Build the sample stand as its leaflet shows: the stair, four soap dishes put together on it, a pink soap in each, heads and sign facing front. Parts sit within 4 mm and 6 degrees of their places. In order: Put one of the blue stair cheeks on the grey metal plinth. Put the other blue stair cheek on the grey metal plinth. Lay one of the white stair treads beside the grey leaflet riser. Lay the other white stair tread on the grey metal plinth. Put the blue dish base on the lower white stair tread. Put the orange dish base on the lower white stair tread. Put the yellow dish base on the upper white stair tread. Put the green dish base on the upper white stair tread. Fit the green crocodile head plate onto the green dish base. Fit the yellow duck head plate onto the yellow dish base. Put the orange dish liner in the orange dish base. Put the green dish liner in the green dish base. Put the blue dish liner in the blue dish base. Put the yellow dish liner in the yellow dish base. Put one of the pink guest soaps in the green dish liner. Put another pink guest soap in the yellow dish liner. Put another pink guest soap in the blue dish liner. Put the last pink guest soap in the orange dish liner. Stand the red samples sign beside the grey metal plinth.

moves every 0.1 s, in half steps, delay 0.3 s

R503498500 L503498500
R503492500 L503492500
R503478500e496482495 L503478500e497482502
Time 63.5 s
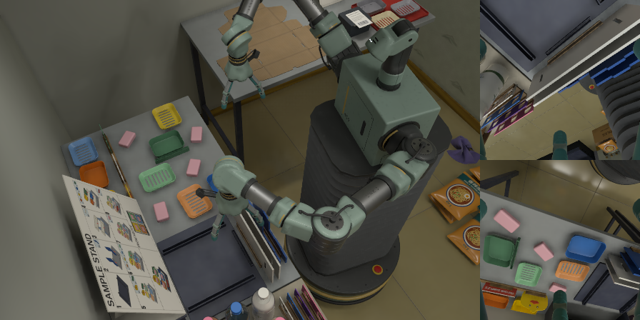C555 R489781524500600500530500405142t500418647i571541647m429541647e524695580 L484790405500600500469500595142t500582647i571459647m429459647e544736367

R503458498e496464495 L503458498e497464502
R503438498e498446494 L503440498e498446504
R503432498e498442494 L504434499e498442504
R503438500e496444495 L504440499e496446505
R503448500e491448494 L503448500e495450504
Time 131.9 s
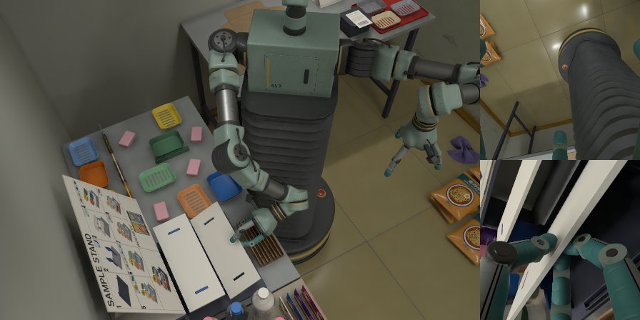C555 R483831406416533457529594515001t500489646i506505645m496505646e483763443 L610758434500600500420501439142t500582647i571459647m429459647e665721470

R492502499e489518506
R491514502
R494526502
R498534504
R499534506
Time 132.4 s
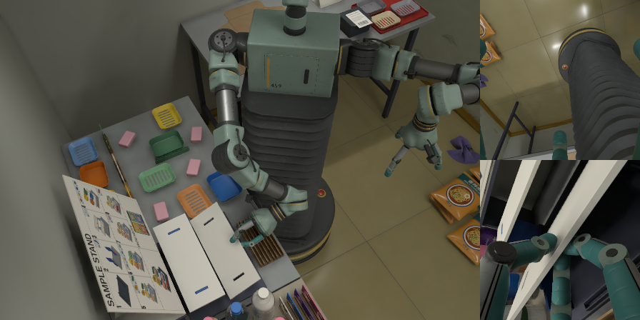C555 R483831406416533457529594515001t500489646i506505645m496505646e481764443 L610758434500600500421501439142t500582647i571459647m429459647e665721470

R502526506
R501518504499500498500i476484480m525483477
R505512506
R509506508
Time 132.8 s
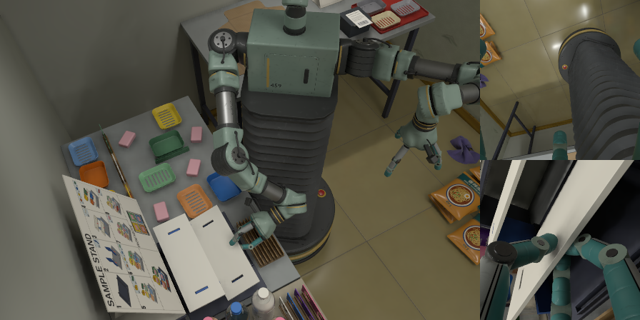C555 R482837406416532457529595514001t500489646i506505645m495505646e482770446 L610758434500600500420501439142t500582647i571459647m429459647e665721470

R506506508
R502506506
R501508504
R500506503
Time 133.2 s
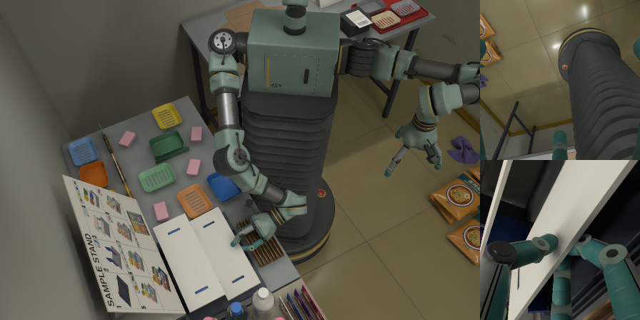C555 R483839406416532457529595514001t500490645i506506645m496506646e483772446 L610758434500600500421501439142t500582647i571459647m429459647e665721470

hold
R498500504
R498498504
hold
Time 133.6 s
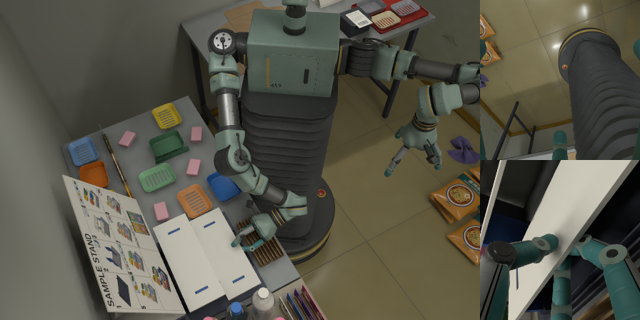C555 R483840406416532457529595514002t500490645i506506645m496506646e483774447 L610758434500600500420501439142t500582647i571459647m429459647e665721470

hold
Rt500519489i478484482m522484480
Rt500508495i490491492m509491491
Rt500496500i505500499m494500498
Rt500491501i511503501m489503500
R500496503500500500500t500491502i512503502m488503501
Rt500493501i511503502m489503501
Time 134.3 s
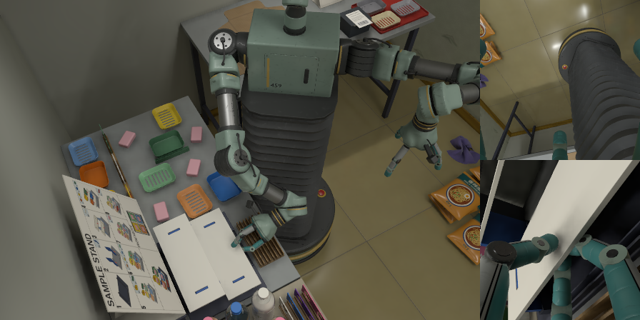C555 R483841406416533457529595514004t500488645i506507645m494507646e483774447 L610758434500600500421501439142t500582647i571459647m429459647e665721470

Rt500498501i504501501m495502501
Rt500501500i500501500m500501500
R505496506i498500500m502500500
R517496512
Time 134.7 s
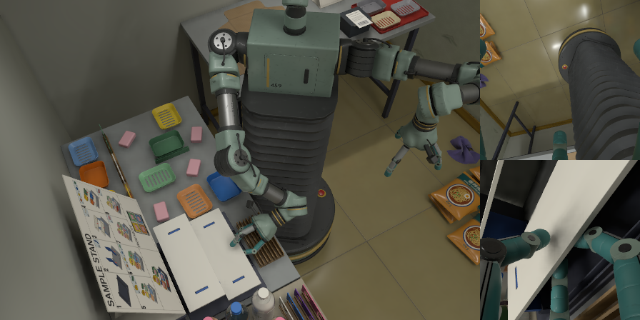C555 R483841406416533457529595514025t500479647i518510647m482510646e483774447 L610758434500600500421501439142t500582647i571459647m429459647e665721470

R529496518
R537496522
R531498521
R521498514
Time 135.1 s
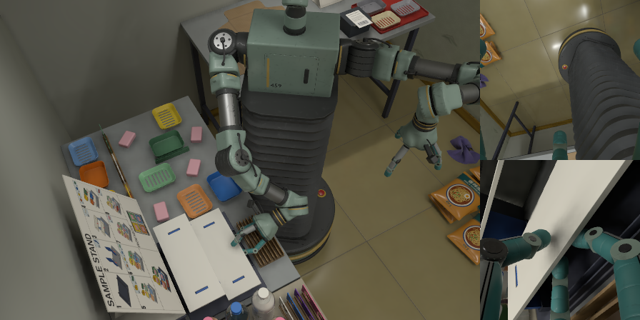C555 R486841407416532457529595514023t500481647i517510647m483510646e485774447 L610758434500600500421501439142t500582647i571459647m429459647e665721470

hold
hold
hold
hold
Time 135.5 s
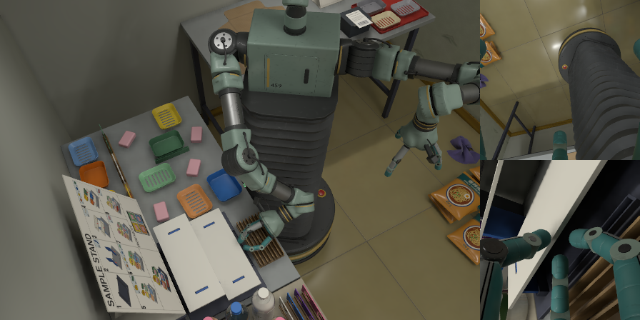C555 R490841409416532457529595514023t500481647i517510647m484510646e489774448 L610758434500600500421501439142t500582647i571459647m429459647e665721470

R501490512502510493500
R503482523505524486500
R499476538508542474500
R494476555509556466500
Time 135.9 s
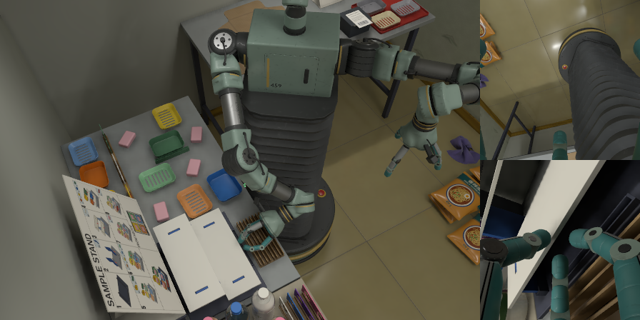C555 R490841410416533458530594514023t500481647i517510647m484510646e489774448 L610758434500600500420501439142t500582647i571459647m429459647e665721470

R490480566509566458500
R484482572506570455500e437454480
R481486574502572453500
R480488576499574453500
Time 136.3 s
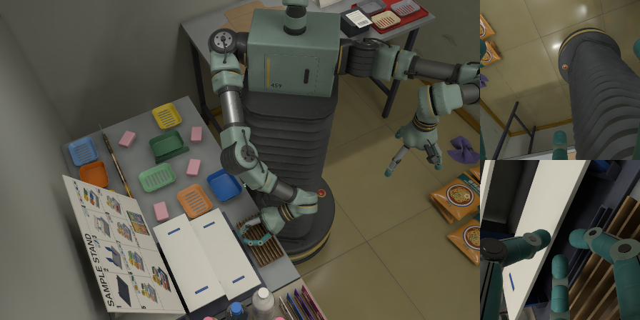C555 R490838418414549482548587508023t500481647i517510647m484510646e487765444 L610758434500600500421501439142t500582647i571459647m429459647e665721470

R480490576494574452500
R479490579489574453500
R478492580483574455500
R478494580480574457500e352500537
